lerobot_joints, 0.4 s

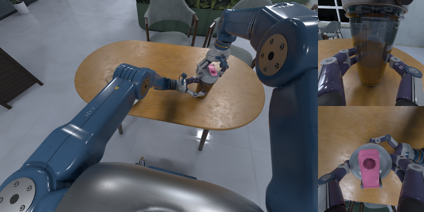R joints 129 -12 60 8 -69 -99, 657 -119 163, -1 0 -100, -27 96 0, 85, tips 0 -53 146, 12 48 147, -12 49 147. L joints 95 -12 54 104 -76 -52, 661 -112 64, 15 -99 -6, -99 -15 0, 65, tips 0 43 145, 12 -39 146, -12 -38 146. Torso joints 606. Camera 145 16 605, 53 12 -84, 22 -98 0
{"right_j1.pos": 129.3, "right_j2.pos": -12.0, "right_j3.pos": 59.7, "right_j4.pos": 8.1, "right_j5.pos": -68.7, "right_j6.pos": -99.5, "right_grip.pos": 67, "right_thumb_x.pos": 0.0, "right_thumb_y.pos": -53.2, "right_thumb_z.pos": 145.6, "right_index_x.pos": 11.5, "right_index_y.pos": 48.2, "right_index_z.pos": 146.6, "right_middle_x.pos": -11.5, "right_middle_y.pos": 49.5, "right_middle_z.pos": 146.6, "left_j1.pos": 94.6, "left_j2.pos": -11.5, "left_j3.pos": 54.4, "left_j4.pos": 104.0, "left_j5.pos": -75.6, "left_j6.pos": -51.8, "left_grip.pos": 51, "left_thumb_x.pos": 0.0, "left_thumb_y.pos": 43.2, "left_thumb_z.pos": 145.1, "left_index_x.pos": 11.5, "left_index_y.pos": -39.2, "left_index_z.pos": 146.3, "left_middle_x.pos": -11.5, "left_middle_y.pos": -38.1, "left_middle_z.pos": 146.2, "t1.pos": 605.6}

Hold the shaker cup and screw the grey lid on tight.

{"right_j1.pos": 128.6, "right_j2.pos": -12.1, "right_j3.pos": 58.4, "right_j4.pos": 7.9, "right_j5.pos": -69.3, "right_j6.pos": -46.4, "right_grip.pos": 56, "right_thumb_x.pos": 0.0, "right_thumb_y.pos": -36.4, "right_thumb_z.pos": 145.6, "right_index_x.pos": 11.5, "right_index_y.pos": 35.5, "right_index_z.pos": 146.5, "right_middle_x.pos": -11.5, "right_middle_y.pos": 34.6, "right_middle_z.pos": 146.6, "left_j1.pos": 94.5, "left_j2.pos": -11.5, "left_j3.pos": 54.5, "left_j4.pos": 104.1, "left_j5.pos": -75.5, "left_j6.pos": -52.0, "left_grip.pos": 40, "left_thumb_x.pos": 0.0, "left_thumb_y.pos": 5.8, "left_thumb_z.pos": 134.4, "left_index_x.pos": 11.5, "left_index_y.pos": -7.4, "left_index_z.pos": 138.5, "left_middle_x.pos": -11.5, "left_middle_y.pos": -6.4, "left_middle_z.pos": 138.4, "t1.pos": 605.5}
